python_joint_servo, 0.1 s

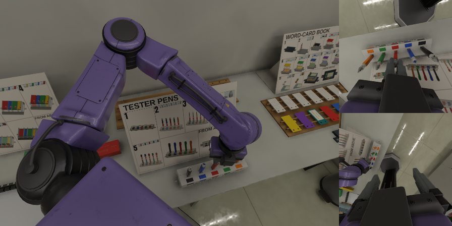R joints 170 39 42 112 -1 -108 80, 380 -188 416, 0 0 -100, 0 -100 0, 94. L joints 108 24 67 118 -59 -81 -36, 367 23 128, 1 0 -100, -51 86 -1, 11. Torso joints 764. Base. Head 36 54. Camera 109 43 670, 48 35 -81, 59 -81 0
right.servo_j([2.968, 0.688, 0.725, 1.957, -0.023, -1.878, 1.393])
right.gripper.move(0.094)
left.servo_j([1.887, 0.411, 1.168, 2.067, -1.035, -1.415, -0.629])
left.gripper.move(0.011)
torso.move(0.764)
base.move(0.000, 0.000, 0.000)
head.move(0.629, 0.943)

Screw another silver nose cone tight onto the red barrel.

right.servo_j([2.968, 0.691, 0.725, 1.959, -0.025, -1.876, 1.392])
left.servo_j([1.819, 0.436, 1.223, 2.061, -1.046, -1.479, -0.992])
left.gripper.move(0.000)
head.move(0.626, 0.941)
